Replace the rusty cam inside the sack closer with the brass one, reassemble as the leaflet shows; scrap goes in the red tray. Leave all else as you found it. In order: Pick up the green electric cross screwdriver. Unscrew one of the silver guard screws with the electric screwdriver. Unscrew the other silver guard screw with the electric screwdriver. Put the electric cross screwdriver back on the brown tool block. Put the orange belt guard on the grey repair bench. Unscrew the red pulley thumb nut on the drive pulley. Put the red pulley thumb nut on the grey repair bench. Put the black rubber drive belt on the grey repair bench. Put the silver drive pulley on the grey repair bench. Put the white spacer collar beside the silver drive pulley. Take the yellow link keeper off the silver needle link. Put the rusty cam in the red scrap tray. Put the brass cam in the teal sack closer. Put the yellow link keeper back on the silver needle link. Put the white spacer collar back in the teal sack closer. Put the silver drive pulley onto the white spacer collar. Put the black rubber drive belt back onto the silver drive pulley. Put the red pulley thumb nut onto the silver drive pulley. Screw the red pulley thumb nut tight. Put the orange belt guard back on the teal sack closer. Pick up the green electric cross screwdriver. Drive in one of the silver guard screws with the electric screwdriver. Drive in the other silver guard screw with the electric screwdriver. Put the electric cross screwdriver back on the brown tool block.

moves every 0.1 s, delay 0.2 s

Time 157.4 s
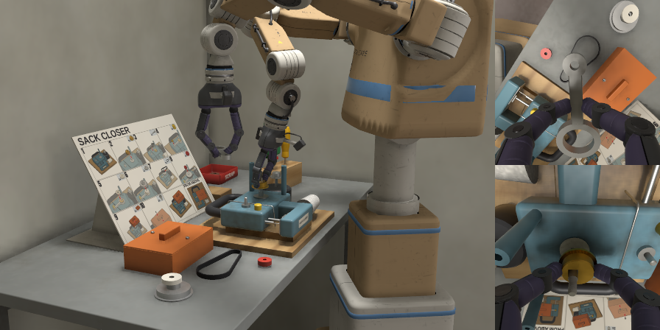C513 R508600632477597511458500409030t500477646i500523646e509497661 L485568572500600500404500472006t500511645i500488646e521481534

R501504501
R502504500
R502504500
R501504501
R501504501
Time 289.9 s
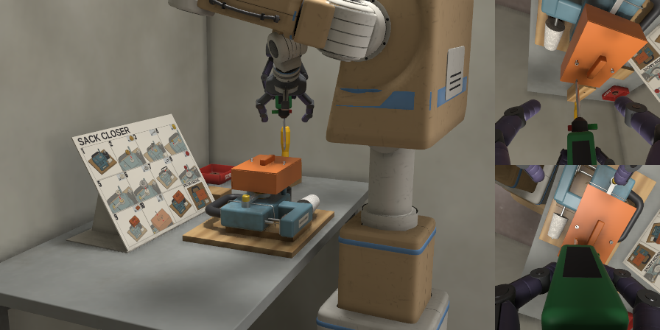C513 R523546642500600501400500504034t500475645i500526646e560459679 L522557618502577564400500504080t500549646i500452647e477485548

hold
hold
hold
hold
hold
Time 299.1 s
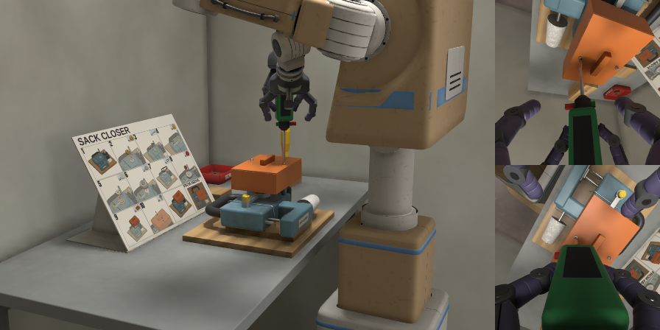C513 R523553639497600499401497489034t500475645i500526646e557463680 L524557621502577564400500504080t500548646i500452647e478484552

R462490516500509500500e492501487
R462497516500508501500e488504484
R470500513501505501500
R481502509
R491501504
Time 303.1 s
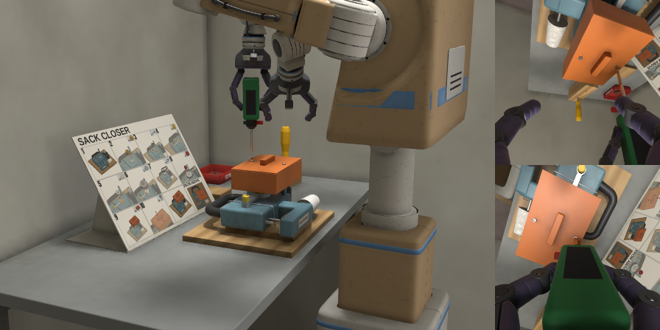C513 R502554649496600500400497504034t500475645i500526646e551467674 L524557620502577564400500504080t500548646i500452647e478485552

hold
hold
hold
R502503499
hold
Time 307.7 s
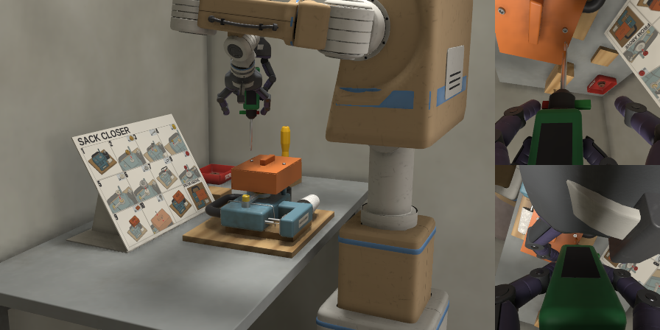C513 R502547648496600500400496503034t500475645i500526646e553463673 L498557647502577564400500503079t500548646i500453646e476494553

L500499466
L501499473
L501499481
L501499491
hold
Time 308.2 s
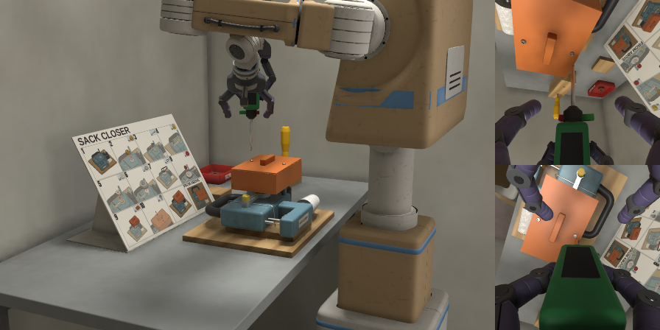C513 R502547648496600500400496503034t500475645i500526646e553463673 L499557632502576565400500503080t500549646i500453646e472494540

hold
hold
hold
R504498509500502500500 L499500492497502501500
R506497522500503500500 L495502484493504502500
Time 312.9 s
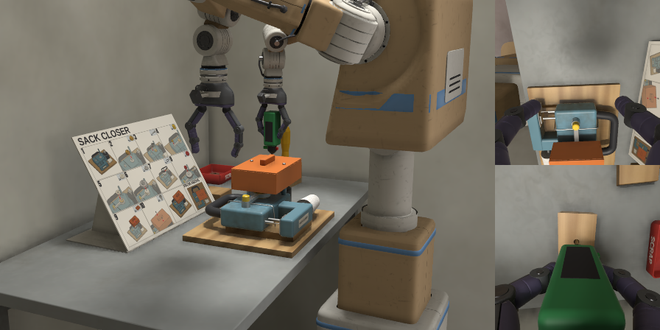C513 R519588727499600501416499554034t500475645i500525646e568495708 L481569581500600500409500541080t500549646i500452646e476478531

R501506498
hold
R501498498
hold
Rt500533485i500451469
Rt500512497i500480494
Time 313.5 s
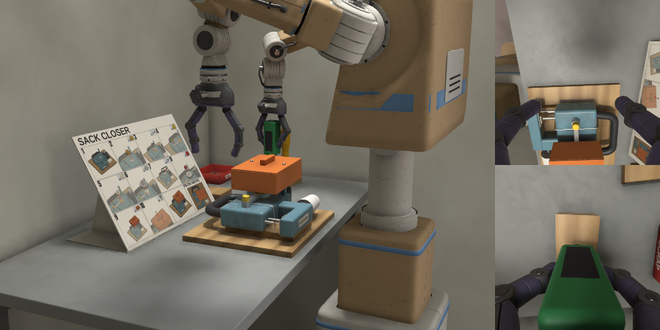C513 R519594726499600501416498554034t500475645i500525646e567500708 L481569581500600500409500541080t500549646i500452646e476478531

Rt500499500i500501500
Rt500497500i500503500
Rt500496500i500504500
Rt500490500i500510500
hold
Rt500494500i500506500
Rt500499500
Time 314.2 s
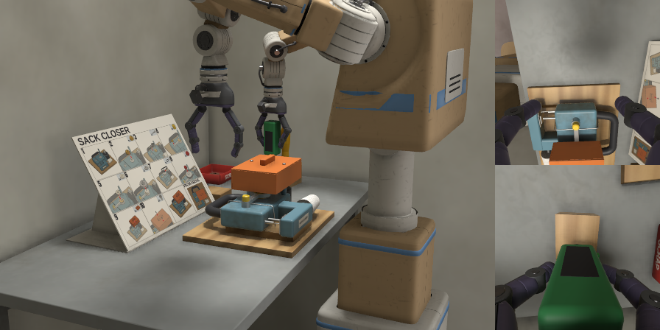C513 R519594726499600501416498554043t500470646i500529646e567500708 L481569581500600500409500541080t500549646i500452646e476478531

R502490499
R502480499
R501468498
R501458498
R501452498
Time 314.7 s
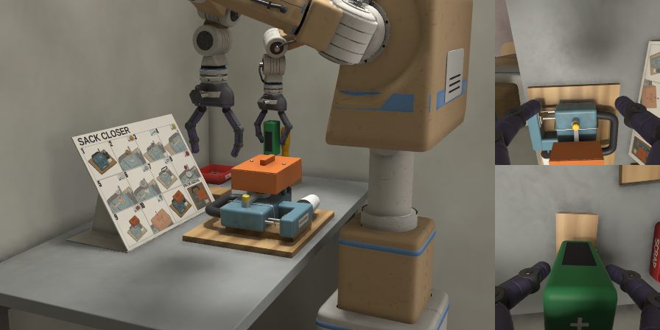C513 R519590727499600501416498554057t500463646i500537646e568498709 L481569581500600500409500541080t500549646i500452646e476478531

R501451498499500500500
R502453498
R502456498e493475487
R501467498
R501478498
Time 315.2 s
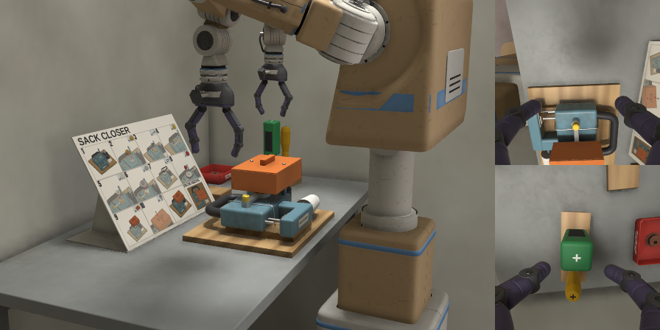C513 R519566727498600501416498553057t500463646i500537646e570484707 L481569581500600500409500541080t500549646i500452646e476478531

R502489498
R502496499
hold
hold
hold
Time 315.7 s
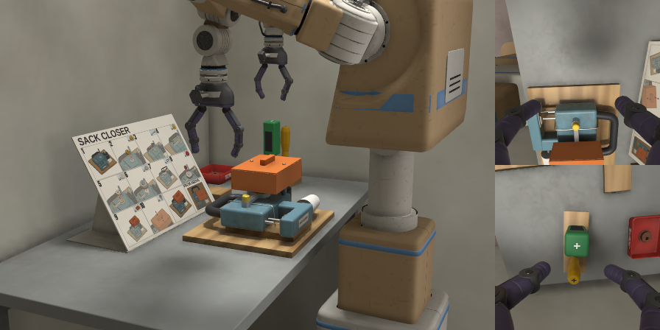C513 R519556727498600501416498553057t500463646i500537646e570478704 L481569581500600500409500541080t500549646i500452646e476478531

hold
hold
hold
hold
hold
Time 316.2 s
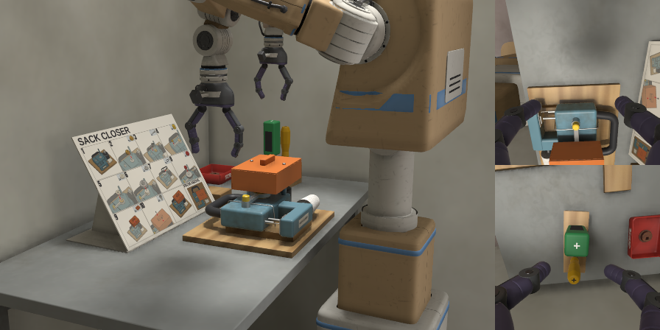C513 R519556727498600501416498553057t500463646i500537646e570478704 L481569581500600500409500541080t500549646i500452646e476478531

hold
hold
hold
hold
hold
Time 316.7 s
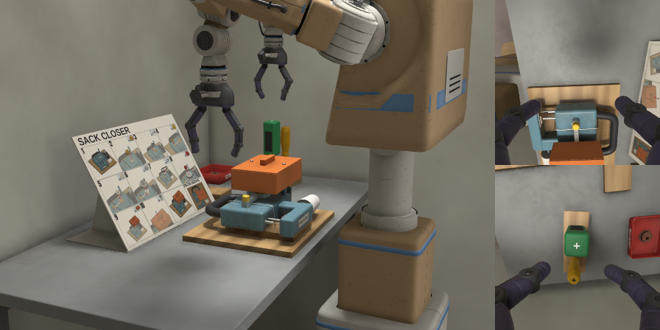C513 R519556727498600501416498553057t500463646i500537646e570478704 L481569581500600500409500541080t500549646i500452646e476478531

done
